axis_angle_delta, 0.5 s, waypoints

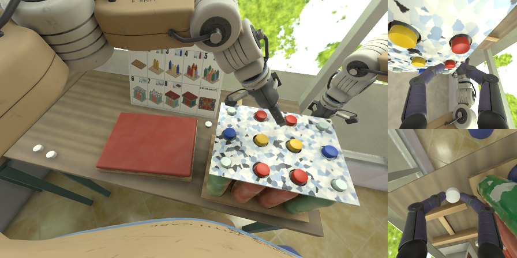R 487 -358 882, 0 0 -100, -85 52 0, 24, tips 0 -20 145, 0 21 146. L 403 -179 1056, 12 -63 -77, 98 18 0, 30, tips 0 23 146, 0 -23 147. Base. Head 7 55. Camera 93 8 1386, 57 7 -82, 13 -99 0

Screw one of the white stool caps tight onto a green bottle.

right position: -0.8 -3.1 11.2; rotation: 0.00 0.00 1.00 58.4; gripper: 0.9; thumb: 0.0 1.8 -0.7; index: 0.0 -2.7 -1.1
left position: 0.0 0.0 0.0; gripper: 3.0; thumb: 0.0 0.0 0.0; index: 0.0 0.0 0.0
base: 0.0 0.0 0.0
